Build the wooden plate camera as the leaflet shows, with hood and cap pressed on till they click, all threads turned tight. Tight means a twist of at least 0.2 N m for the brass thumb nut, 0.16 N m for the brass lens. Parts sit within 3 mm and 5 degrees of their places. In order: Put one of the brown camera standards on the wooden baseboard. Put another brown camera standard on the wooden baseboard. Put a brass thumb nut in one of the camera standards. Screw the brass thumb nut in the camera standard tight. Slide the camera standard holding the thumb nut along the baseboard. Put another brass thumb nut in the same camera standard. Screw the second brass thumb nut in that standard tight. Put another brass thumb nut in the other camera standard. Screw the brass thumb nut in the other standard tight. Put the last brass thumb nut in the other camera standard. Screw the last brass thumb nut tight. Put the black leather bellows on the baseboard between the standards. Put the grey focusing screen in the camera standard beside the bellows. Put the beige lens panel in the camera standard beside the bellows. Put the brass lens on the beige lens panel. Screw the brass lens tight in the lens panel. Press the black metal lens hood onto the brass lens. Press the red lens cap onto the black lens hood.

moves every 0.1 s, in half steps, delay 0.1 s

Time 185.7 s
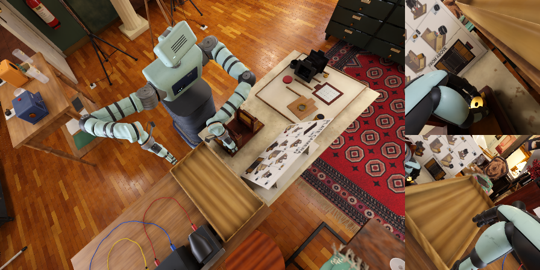C563 R415695314500600500577500436081t513490603i518589604m503590605e326660349 L487748336500600500423500564014t519474604i520445606m503449605e516690409

hold
L500496503500500500500t491472487
hold
hold
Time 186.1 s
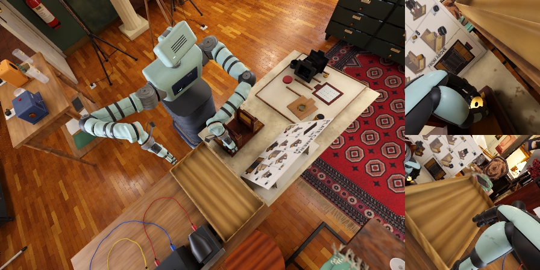C563 R415695314500600500577500436081t513490603i518589604m503590605e326660349 L487748337500600500423500564015t519474604i520445606m503449605e516690409

Lt491472487i498519493m502511495
hold
Lt512477490i498518494m500510495
Lt511489495
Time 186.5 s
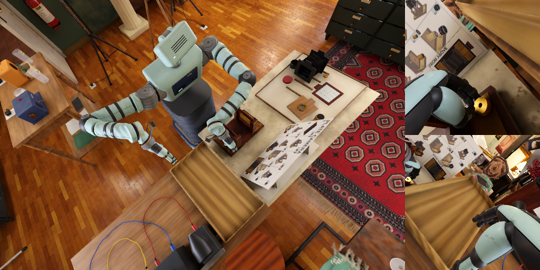C563 R415695314500600500577500436081t513490603i518589604m503590605e326660349 L488748336500600500423500564000t504458597i519452604m506455603e516690409

Lm498510496
Lt508491495m498510496
Lt506502500i500500499m499503498
Lt505518505i501488502m500492501
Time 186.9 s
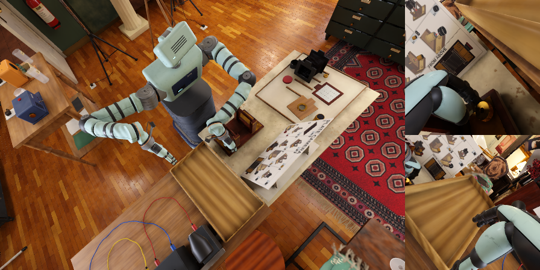C563 R415695314500600500577500436081t513490603i518589604m503590605e326660349 L488748336500600500424500564000t508456597i519458603m506452605e516690409

Lt504527505i502483502m500486501
Lt503528506i501485502
Lt503529506
Lt503526504
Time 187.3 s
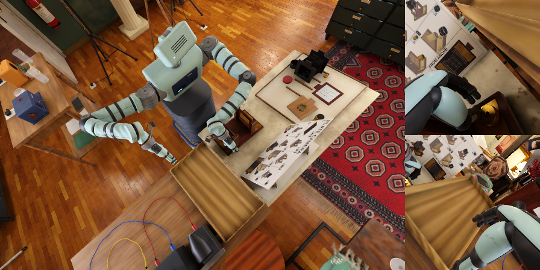C563 R415695314500600500577500436081t513490603i518589604m503590605e326660349 L488748336500600500424500564014t511468600i520443605m506441606e516689410

Lt503524503
Lt503523503
Lt504521502m500501499
Lt505519502
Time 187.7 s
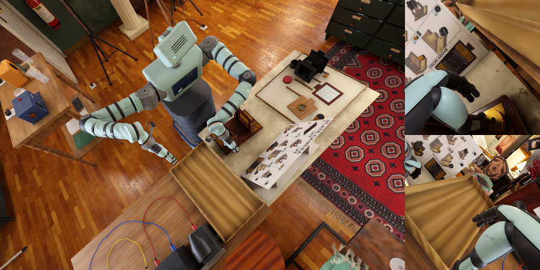C563 R415695314500600500577500436081t513490603i518589604m503590605e326660349 L488747336500600500424500564027t511478602i520440605m506438606e516689410

Lt506517502
hold
Lt507516501
Lt508516501
L493502502t508517501i500498500m500499500
L498494493
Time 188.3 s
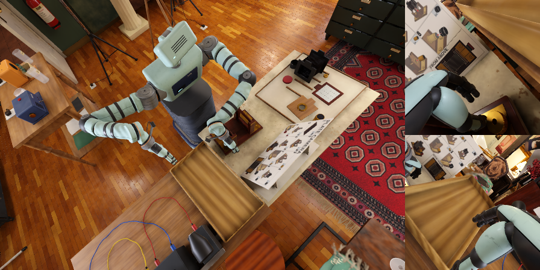C563 R415695314500600500577500436081t513490603i518589604m503590605e326660349 L488747336501600501424500564029t511482604i520440605m506439605e516689409

L498486489t509517500i500499500
L495472494498496503500t511513499
L485466504498488503500t512507499
L474482515499478502500t509502500
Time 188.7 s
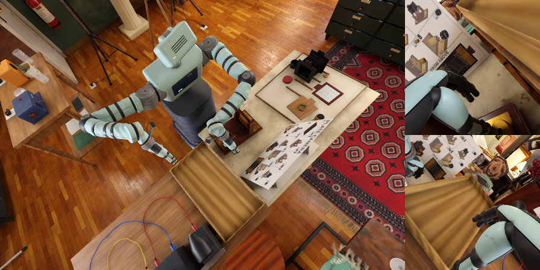C563 R415695314500600500577500436081t513490603i518589604m503590605e326660349 L489745334501600500423500564042t512493605i520438605m506438605e515688409

L470496520500472500500t496490500
L470500520500472500500t493487500
L471500518499476502500
L478500516499480502500t497494499
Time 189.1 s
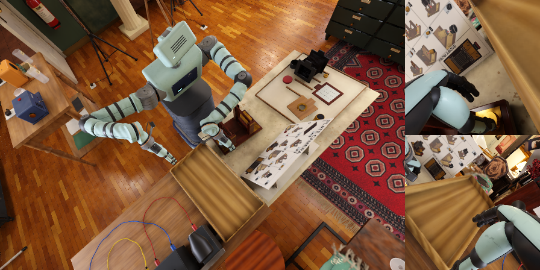C563 R415695314500600500577500436081t513490603i518589604m503590605e326660349 L483743337500600500414500551041t517492605i520438605m506438605e510685405

L485498514500486500500
hold
L498498503500498500500
hold
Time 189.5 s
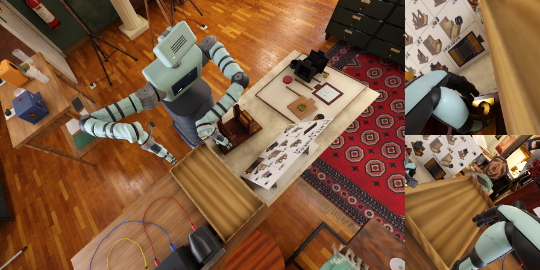C563 R415695314500600500577500436081t513490603i518589604m503590605e326660349 L479744340500600499408500539032t513483604i520438605m506438605e507683403

L500496503
L500498503500502500500t500501500
L501502506500512500500t500494500i500503500m499503500
L501510506501520498500t500499500i500501500m500501500
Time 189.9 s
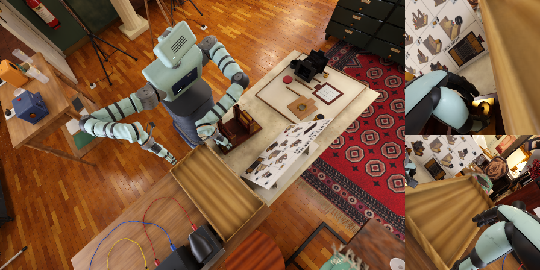C563 R415695314500600500577500436081t513490603i518589604m503590605e326660349 L479744339500600499408500539033t513483604i520438605m506438605e507683403

L501520506503518500500t500493499i500503500m500504499
L502522504500512500500t500501500i500499500m500499500
L500512503
hold
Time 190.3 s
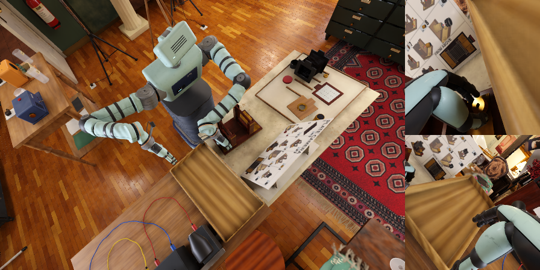C563 R415695314500600500577500436081t513490603i518589604m503590605e326660349 L479748340500600500413500550026t513479604i520441605m506441605e509687405

hold
Li500501500m500501500
Lt500496500i500504500m500504500
hold
Li500504500m500505500
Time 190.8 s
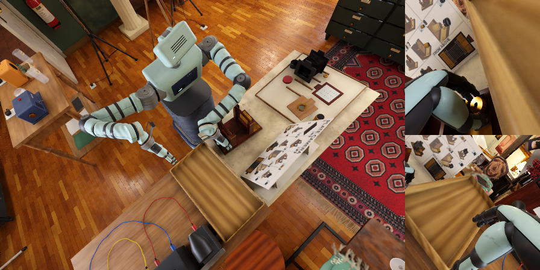C563 R415695314500600500577500436081t513490603i518589604m503590605e326660349 L479749340500600500414500551028t513481604i520440605m505440605e509688405

Lt500497500i500504500m500505500
Lt500502500i500504500m500505500
Lt500501500i500501500m500501500
Lt500495499i499501499m500501499
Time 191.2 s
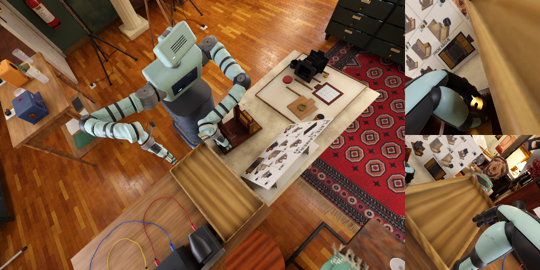C563 R415695314500600500577500436081t513490603i518589604m503590605e326660349 L479748340500600500414500550022t513479604i520445605m505446605e509688405

Lt501490498i499503499m500503498
Lt501487497i499505499m500505498
Lt501489497
Li499507498m500506498
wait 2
L511496506500496500500t500489497
L522496507500492500500
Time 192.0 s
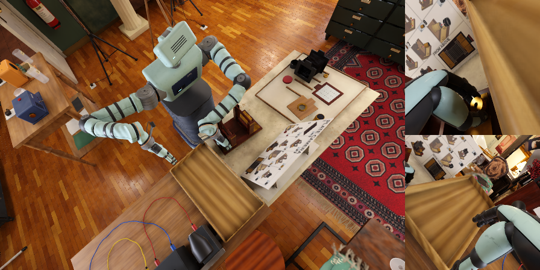C563 R415695314500600500577500436081t513490603i518589604m503590605e326660349 L479749340500600500413500550018t513477604i520446605m506447605e509688405

L531496506500490500500i500505499m500502499
L532498504500488500500t501487497m500501500
L532498504500488500500t502487497
L532498507500488500500t504490498i499504499m499503499
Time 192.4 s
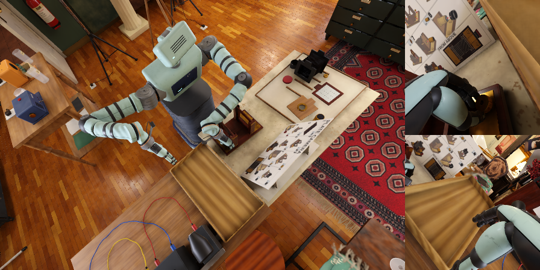C563 R415695314500600500577500436081t513490603i518589604m503590605e326660349 L483749341500600501411500545012t511474603i520448604m506451603e511687406

L534498508497488500500
L533496510496488502500i499505499m499503499
L533496510498488503500
L531498508499488502500
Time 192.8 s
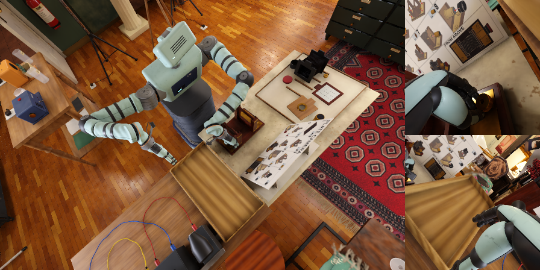C563 R415695314500600500577500436081t513490603i518589604m503590605e326660349 L490749341500600501407500537009t511472603i520448605m505453602e513686407

L528498509497488500500
L531498508496486502500t503491497i499506498
L533498510496486502500
L534498511496488502500
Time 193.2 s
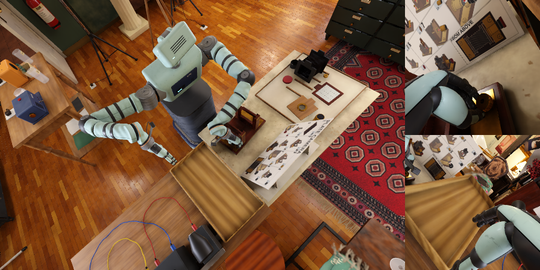C563 R415695314500600500577500436081t513490603i518589604m503590605e326660349 L495749342501600502405500531009t511472603i520449605m505453602e515686408

L533496510496488502500
L530496510498488503500
L530498510498488503500
L528498509496488502500
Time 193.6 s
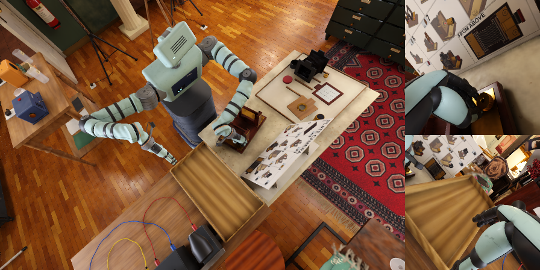C563 R415695314500600500577500436081t513490603i518589604m503590605e326660349 L502749343501600502403500523004t511468602i519449605m505454602e517686410

L520496507t502495499i500505499m500500501
hold
Lm500501501
Lt503494499i499506499m500502500
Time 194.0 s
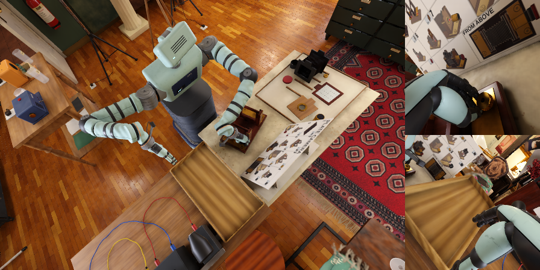C563 R415695314500600500577500436081t513490603i518589604m503590605e326660349 L505749343501600502402501519003t511467602i520449605m505453603e518686411

L500496503500500500500i499507498
Lm500502499
Lt503494498i499507498m500502499
Li499507498
